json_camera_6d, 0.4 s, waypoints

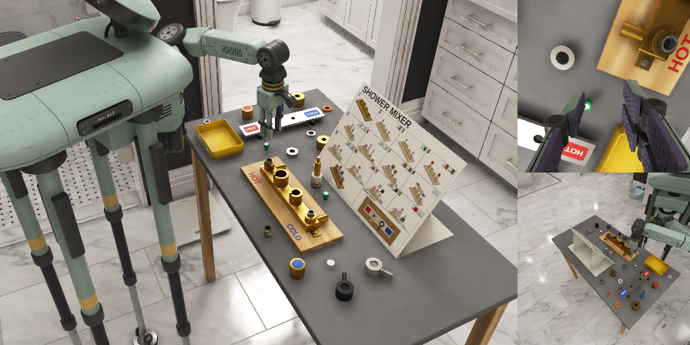R 41 -132 1565, 1 77 64, -68 47 -56, 39. Base. Camera 1022, 0 -77 -64
{"arm": {"position": [0.041, -0.132, 1.565], "rotation": [0.729, 0.433, -0.530, -0.684, 0.470, -0.558], "gripper": 0.039}, "base": [0.000, 0.000, 0.000]}

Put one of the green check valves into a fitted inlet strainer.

{"arm": {"position": [0.025, -0.136, 1.630], "rotation": [0.815, 0.370, -0.447, -0.580, 0.523, -0.625], "gripper": 0.042}, "base": [0.000, 0.000, 0.000]}
